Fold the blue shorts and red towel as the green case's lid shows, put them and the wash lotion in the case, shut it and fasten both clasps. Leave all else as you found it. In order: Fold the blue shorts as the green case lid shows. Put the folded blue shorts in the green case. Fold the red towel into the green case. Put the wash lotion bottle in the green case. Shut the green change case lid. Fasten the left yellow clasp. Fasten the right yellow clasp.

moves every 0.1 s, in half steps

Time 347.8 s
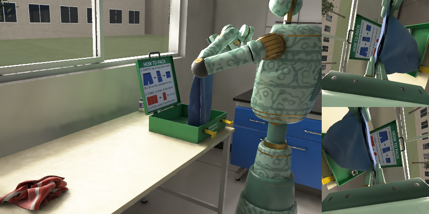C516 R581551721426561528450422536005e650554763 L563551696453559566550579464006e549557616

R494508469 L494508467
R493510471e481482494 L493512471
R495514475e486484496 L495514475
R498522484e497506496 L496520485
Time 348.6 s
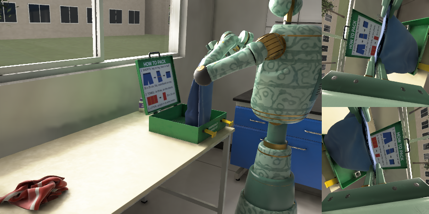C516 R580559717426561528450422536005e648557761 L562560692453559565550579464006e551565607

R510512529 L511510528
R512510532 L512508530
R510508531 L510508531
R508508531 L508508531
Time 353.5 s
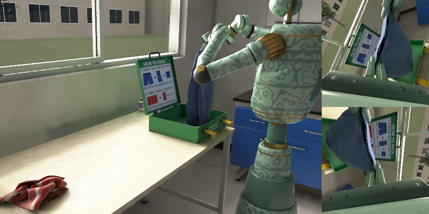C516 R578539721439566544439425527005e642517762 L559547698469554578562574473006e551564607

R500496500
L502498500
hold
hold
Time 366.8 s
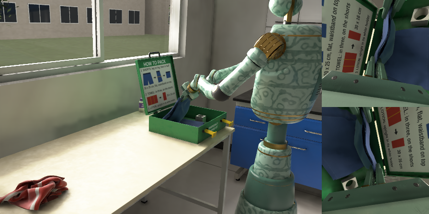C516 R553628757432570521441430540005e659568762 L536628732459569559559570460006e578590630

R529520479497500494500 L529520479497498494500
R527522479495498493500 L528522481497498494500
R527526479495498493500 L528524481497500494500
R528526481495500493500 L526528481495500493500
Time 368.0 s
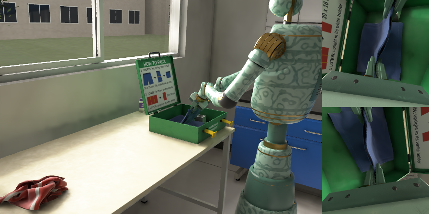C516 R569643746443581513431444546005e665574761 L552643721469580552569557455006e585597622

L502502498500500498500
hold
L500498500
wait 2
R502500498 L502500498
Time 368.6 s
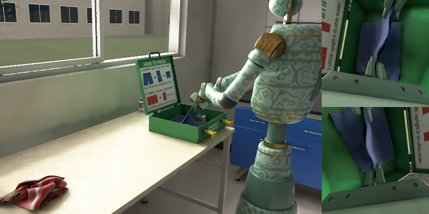C516 R569644746443581513431444546005e665574761 L552644721469580552569556455006e585597622

R504504497498500498500 L502504496498500498500
R507510495497500496500 L505508495497500496500
R509514493495500493500 L509514493495500493500
R511518491495500491500 L511518491495502493500
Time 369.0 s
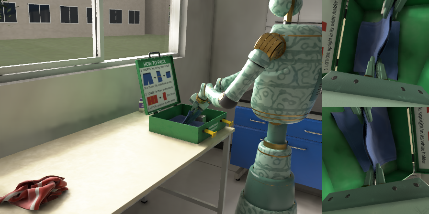C516 R571646745445583511430447547005e665574761 L553646720472582550571553453006e586597622

R511522489493500491500 L513522490493502491500
R511522489493500491500 L513522490493500491500
R513522490493500489500 L513520490493500491500
R513520490493498489500 L513520490493500489500
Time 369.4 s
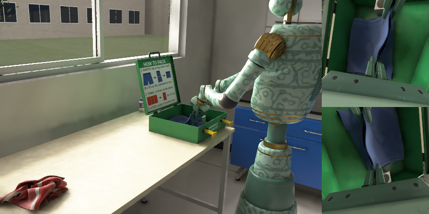C516 R573651743451587508426454549005e664574760 L556651718477586546574546451006e586597623

R513520490493500491500 L511520489493500489500
R511520489493500491500 L511520491493500491500
R511520491493500489500 L511520491493500491500
R511518493493500489500 L511520491493500489500
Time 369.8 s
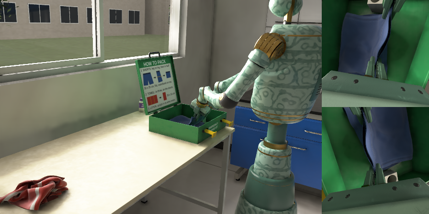C516 R575655741457590503423462551005e662575758 L559655716483589542577538449006e586597624

R511518491493500489500e486496496 L509518491493500489500
R511518491493500489500e487496494 L509518491493500489500
R509518491493500489500e487500492 L511518491493500489500
R511518491493500489500e489502493 L511518493493500489500
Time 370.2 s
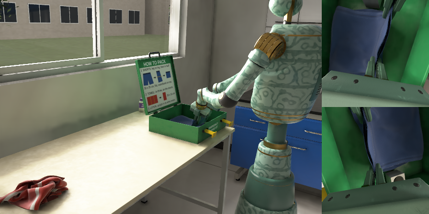C516 R577659739464593499421470553005e660575757 L560659714491592537580530447006e586596625

R509514493495500491500 L509516493493500491500
R507510495495500493500 L505510495
L502504496498500498500
hold
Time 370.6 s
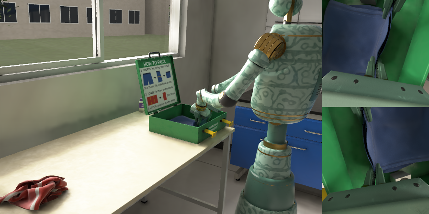C516 R579662739469595496419476554005e658575756 L562662713495594535581524446006e587596627

hold
hold
R496496501502500500500 L496494501
R491492505502500502500 L491490505502502502500
R485486508501500504500 L485486508501502504500
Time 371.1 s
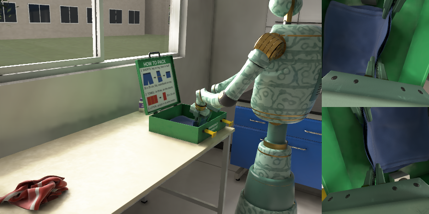C516 R578661739468595496419475554005e658575756 L561661714494594535580525446006e586596627

R481482510503502504500 L478482511503502504500
R478480511503502504500 L476480513503502504500
R478480511503502506500 L476482511503502504500
R476484511503502506500 L476484511503500504500
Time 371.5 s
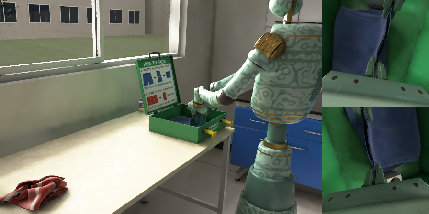C516 R574658741465594499421472554005e657574756 L557658716492593537579528445006e584594629

R476488511503502504500 L476488511503500504500
R474494513504502502500 L476494513503502504500
R474498515504502502500 L474498515
R474502513 L472500515502502502500
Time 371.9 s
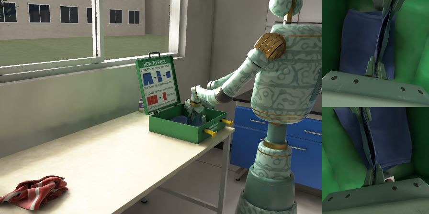C516 R568656744462593502423468554005e653573754 L551656719490592539577532445006e582591632

R474502513501502504500 L472500515
R476504511 L476504511502502502500
R481508510 L478506511
R487516504 L485516506502500502500
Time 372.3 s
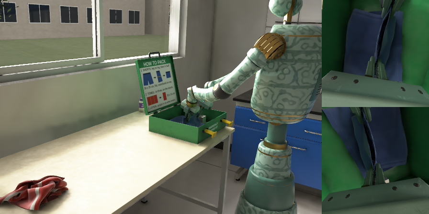C516 R563657747461592502423466555005e649574751 L545657722489591540576533445006e580588637

R494524503 L492522503
R496522501 L496522500
R498516502 L498514500
L498508500
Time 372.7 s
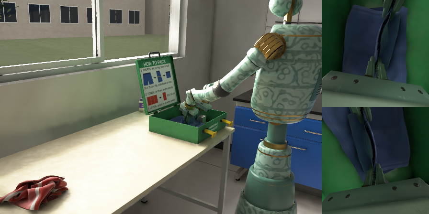C516 R562662747461592502423466555005e647576747 L544662722489591541576534445006e581586640

hold
hold
hold
R500502500 L502502498
R500506500 L500504500
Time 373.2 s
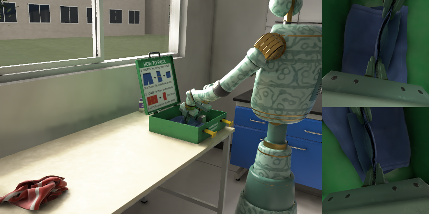C516 R562662748461592503424466555005e646576746 L544662722488591541576534445006e581586640

R500508498 L500508500
R500508498 L500508500
R500508498 L502508500
R500508498 L502506500
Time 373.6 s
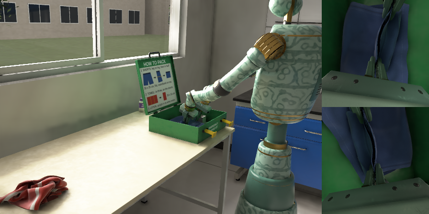C516 R562664747461592503423466555005e646577745 L544664723489591541576534445006e581585642

R500508500 L500508498498500502500
R502508500 L500508498
R500508498 L500508500500500500500
R500510500 L500508500
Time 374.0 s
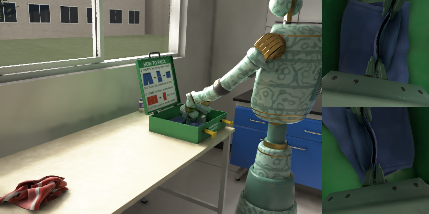C516 R562666747461592503424466555005e645577743 L544666722488591540576534445006e582584643

R500510500 L500508500
R500498500 L500498500
R502496500
L500498498
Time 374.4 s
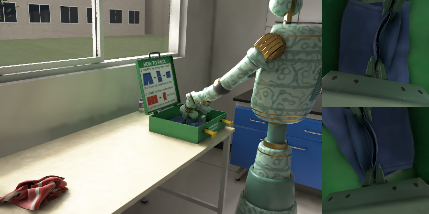C516 R561666748461592503424466555005e645577743 L544666723488591540576534445006e582584644

hold
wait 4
L500500500
L500502500
hold
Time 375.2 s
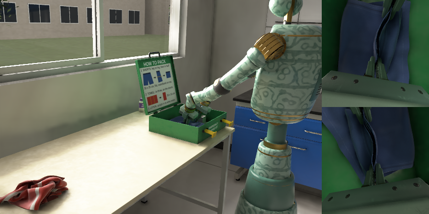C516 R562666747461592503424466555005e645578743 L544666723488591540576534445006e582584644

L500502500
L500502500
hold
hold
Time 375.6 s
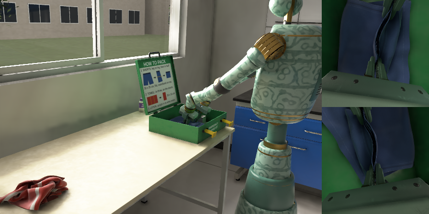C516 R562666747461592503424466555005e645578743 L544667723488591540576534445006e582583645

R504502497500502500500 L502502498500502500500
R507502493500504500500 L502502496500504500500
R507502491500506500500 L503502494498504500500
R507502489 L505502495498504500500
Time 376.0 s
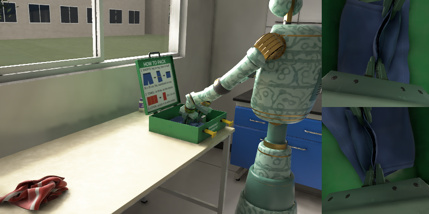C516 R562666746460592504425465557005e646578744 L544667722489591540575534443006e582584644

R509504489500504498500 L505502495500504498500
R509504489498506498500 L505502495500506498500
R509504491 L503500494
R509504491498504500500 L502502496498504500500
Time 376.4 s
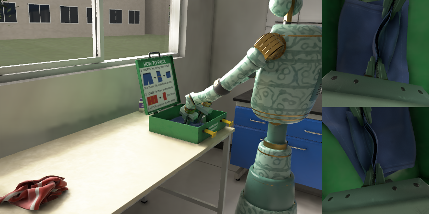C516 R564666745461592505427466559005e647578744 L545667721491591540573533441006e582585643

R509504489498506498500 L504502497498506500500
R509504489500506498500 L504500497500506500500
R509504489500504498500 L503502492500504500500
R509504489498504498500 L503502494500504498500
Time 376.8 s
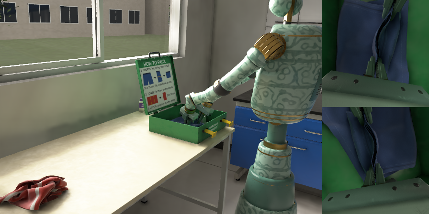C516 R565667743461592506429466561005e648579745 L545668720492591540571533438006e582585642

R509504489498506500500 L505504495498506498500
R509504491498506500500 L505502495498506500500
R509504491498506498500 L503502494
R509504489 L503502494500504500500
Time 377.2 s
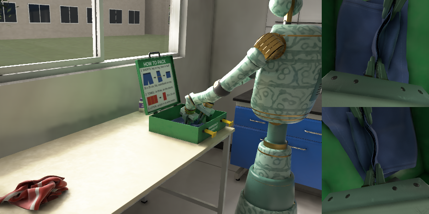C516 R566667741462592507431467564005e649579745 L546668719494592540569532436006e581586641

R509504489498504498500 L505502495500506498500
R509506489498506498500 L505502495
R509506489498506498500 L505502495498504500500
R509504489 L505502495498506500500
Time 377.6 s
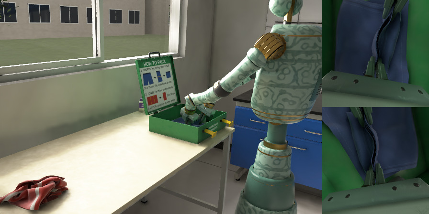C516 R568667739463592508433467567005e650580745 L547668718496592540567532433006e581586640

R511504489498504500500 L503502494
R511506489498506498500 L503502494500504498500
R509506489498506498500 L503502494498506498500
R509506489498506498500 L503502492498506500500
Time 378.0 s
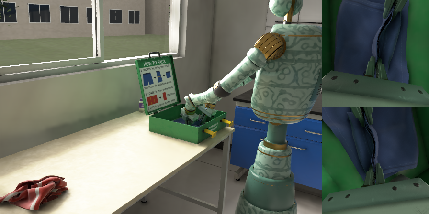C516 R569667737463593509435468569005e651581746 L547669717499592540565531431006e581586640

L502502496
hold
hold
L500502498
R504504499
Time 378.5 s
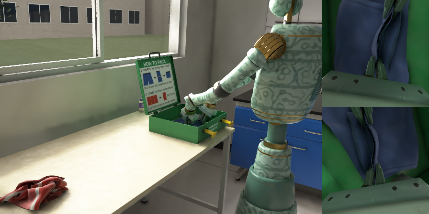C516 R570667736463593509436468570005e652581746 L547669717499592540564531430006e581587639

R504496499502500500500 L500494498500500500500
R502486500502498502500 L500484498502498502500
R501472504504498502500 L502470498503498504500
R499458506505498505500 L502458498505498505500
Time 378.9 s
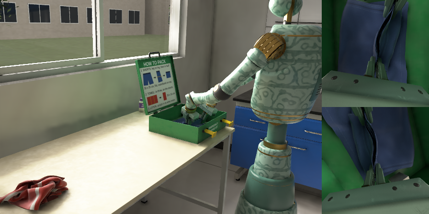C516 R570663737462592511436465569005e653580748 L547664717496591541564534431006e580589634

R499452506507496507500 L502452500507498505500
R499454506507496507500 L500454500507498507500
R492458513507496507500 L496456503507496507500
R484460518509496507500 L493456509509496507500
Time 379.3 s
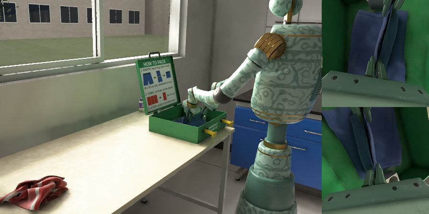C516 R569653739457589514436459565005e656577753 L547654717491588546564541435006e580592627

R479460520509496509500 L486458512509498509500
R477462519509498509500 L484460518509498509500
R477462521509498509500 L481460520509496509500
R479462524509496509500 L481460520509496509500
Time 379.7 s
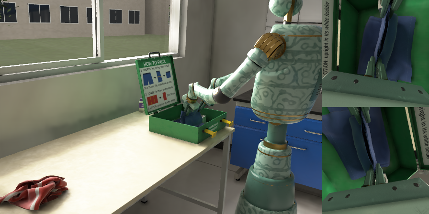C516 R564645743451585519437451560005e656575755 L543646721484584551562549439006e579592626

R479462524509496511500 L479460520509496509500
R477462521509496511500 L479460520509496509500
R477462519509496509500 L479460520511496509500
R477462521509496509500 L479460520511496509500
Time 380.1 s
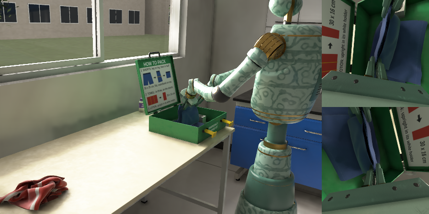C516 R559637748445580522439443555005e656572757 L539638725477579556561557444006e577590627

R477464521509496509500 L479460520509496509500
R475464523509496509500e493482509 L479462520509496509500
R475466525507498509500e491480507 L479464522509496509500
R473468525507498509500 L477464523507496509500
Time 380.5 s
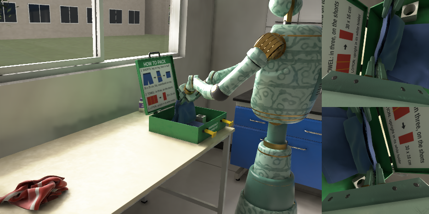C516 R555631753440576525442437551005e655568759 L535631729471575560559563449006e576589629

R473468523507496509500 L475466523507496509500
R473470523507496509500 L475466521507496509500
R473468525507496509500 L475466521507496509500
R473468523507496509500 L475466523507496509500
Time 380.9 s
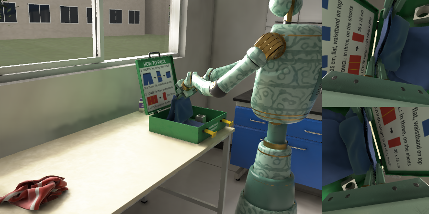C516 R549624758435571527444431546005e653566759 L529624734465570562556569454006e575586633

R473468523507496507500 L475466523507496509500
R471468523507496507500 L475466521507496509500
R471476525505496507500 L471474523507494507500
R469484526503496506500 L467486526505494505500
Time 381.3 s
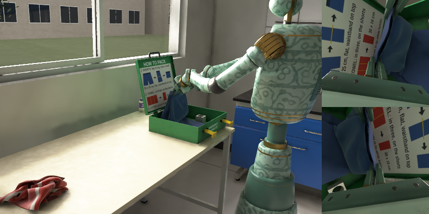C516 R542618764430566528447426541005e650563759 L522617740459564564553574460006e574582637

R466490530503494506500 L469490526503496504500
R467494526503494504500 L473494523501496504500
R486502512 L493504505
R507510495500498500500 L518516486500498500500
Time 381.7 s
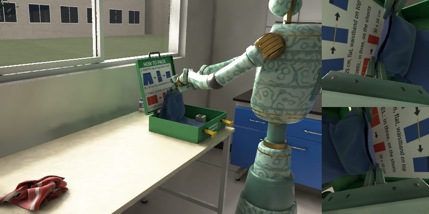C516 R536618768428564527447424538005e646561757 L518617744456563564553576462006e573577643

R524520485498500498500 L531524476498498498500
R531522478499500496500 L533524476499500496500
R533524476499500496500 L533524476497500496500
R533524476497500496500 L533524476497500496500
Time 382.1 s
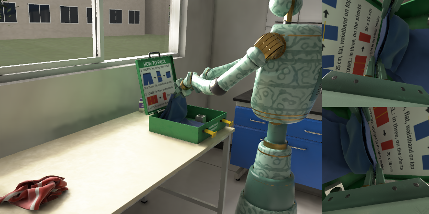C516 R542622764429566526445426539005e650564758 L525623738457565563555574460006e576584637

R533524474495500495500 L533524476497500496500
R533522476497500496500 L531522476497500496500
R533522476497500494500 L531522476497500494500
R533524474497500494500e517506508 L533524476497500494500
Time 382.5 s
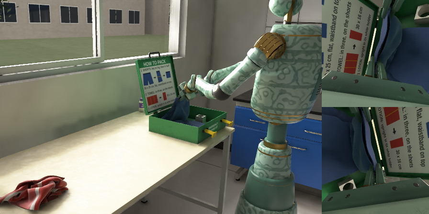C516 R549627759432569524443429541005e654567759 L532628733460568561558571459006e579589632

R533524476497500496500 L533524476497500496500
R533524474497500496500 L531524476497500496500
R533524476495500493500 L531524478495500493500
R533526476495498493500 L531526478495500491500
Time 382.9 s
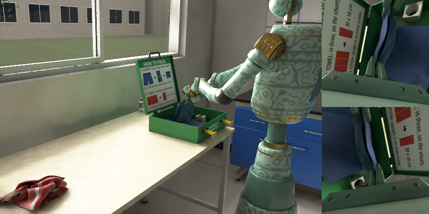C516 R557633753435573521439433544005e658569760 L539634728463572558561566456006e582593628

R531528476495498491500 L531528478495500491500
R531530478493500491500 L531532478493500491500
R531530478493500489500 L529530477493500491500
R531532478493500489500 L529530477493500491500
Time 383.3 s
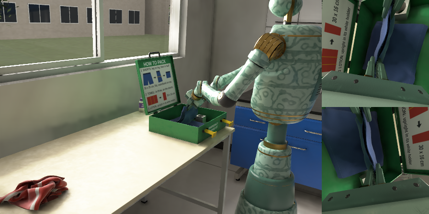C516 R563640748440578518435440546005e661571760 L545640723468577555565560454006e585596625

R531532478493500489500 L529530477493500491500
R529530477493500491500 L529532477493500489500
R527532479491500489500 L526532481491500489500
R525534481490500487500 L522534483490500487500
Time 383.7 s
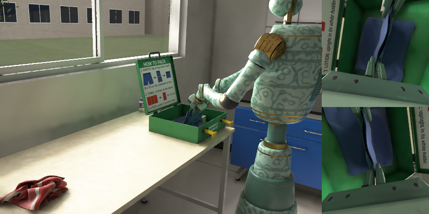C516 R569647744447583513431448550005e662573760 L551647719474582550569552450006e587598622

R524536483490500485500 L520534484490500485500
R522536483490500485500 L520536482490500485500
R520536482488500484500 L520536484490500485500
R518534484488500484500 L518534486488500484500
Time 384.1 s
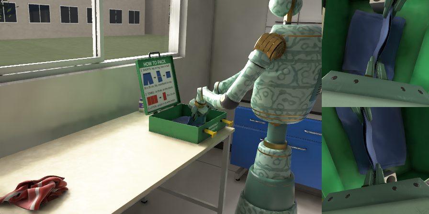C516 R574655740456590506426460554005e660575758 L555655715484588544575540447006e588598623

R516534488490500485500 L515532490488502484500
R513534490490500485500 L513532490490502487500
R511528489492500487500 L509528489491500489500
R509518493493500491500 L507520493493500491500
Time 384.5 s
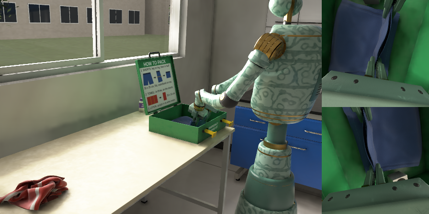C516 R576662738465594500422471556005e657576755 L558662713492592537578529444006e588597627

R504508497
R502502500498500498500 L502502498498500498500
hold
hold
R500500498
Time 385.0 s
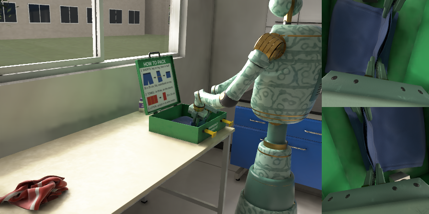C516 R576663738467594499422473556005e657576755 L558662713494593536578527444006e588596628

R502500498e498494502 L502498500
R504498497 L504498499
R507496495 L509498495
R511496491498500498500 L513498492500500498500
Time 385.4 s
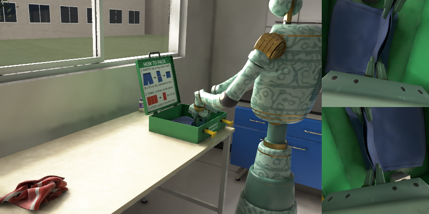C516 R577662738466594499422473556005e657575755 L559662713494593536578527444006e588597627

R513496492 L513496492
R509496491 L511496493
R507498495 L507498495
hold
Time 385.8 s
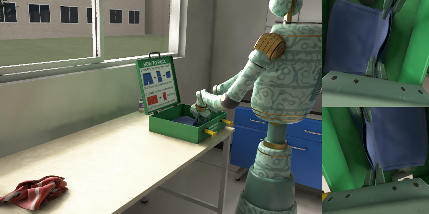C516 R579662736467594498422474556005e658575756 L561662711495593536578527444006e589598625

hold
hold
R500498500500500500510 L502498500498500500509
hold
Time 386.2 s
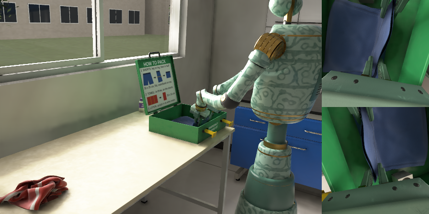C516 R579662736467594498422474556015e658575756 L561662711495593536578526443015e589598625

hold
hold
R502500498500500500515 L500498500500500500515
hold
